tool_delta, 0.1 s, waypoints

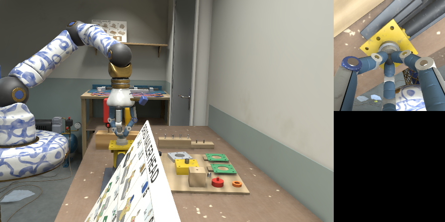R -141 238 868, 3 100 -1, -87 2 -49, 6, tips 0 -11 146, 10 6 146, -10 6 146. Base. Camera 400, 1 18 98, 100 -3 0

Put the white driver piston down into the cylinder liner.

R500500509500500500494t500510495i487491492m513493492 B500499500
